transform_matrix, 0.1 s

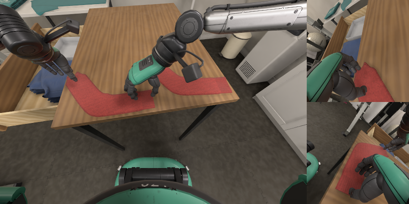R 383 32 886, -1 0 -100, -14 99 0, 43, tips 15 18 124, 21 76 125, 4 76 125, -12 77 121, -27 78 110. L 480 317 885, 1 -1 -100, -74 -67 0, 43, tips 15 -18 124, 21 -76 125, 4 -76 125, -13 -76 121, -28 -78 109. Base. Head 0 46. Camera 177 0 1185, 51 0 -86, 0 -100 0
right matrix: -0.990 -0.140 -0.007 0.383 -0.140 0.990 0.001 0.032 0.007 0.002 -1.000 0.886; gripper: 0.043; thumb: 0.015 0.018 0.124; index: 0.021 0.076 0.125; middle: 0.004 0.076 0.125; ring: -0.012 0.077 0.121; little: -0.027 0.078 0.110
left matrix: 0.670 -0.742 0.008 0.480 -0.742 -0.670 -0.006 0.317 0.010 -0.002 -1.000 0.885; gripper: 0.043; thumb: 0.015 -0.018 0.124; index: 0.021 -0.076 0.125; middle: 0.004 -0.076 0.125; ring: -0.013 -0.076 0.121; little: -0.028 -0.078 0.109
base: 0.000 0.000 0.000
head: 0.001 0.801

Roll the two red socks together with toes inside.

right matrix: -0.990 -0.140 -0.007 0.383 -0.140 0.990 0.001 0.033 0.006 0.002 -1.000 0.879; thumb: 0.015 0.017 0.124; ring: -0.012 0.076 0.121; little: -0.027 0.079 0.110
left matrix: 0.670 -0.743 0.008 0.479 -0.743 -0.670 -0.006 0.316 0.010 -0.002 -1.000 0.877; thumb: 0.015 -0.017 0.124; little: -0.028 -0.079 0.109
head: 0.001 0.799
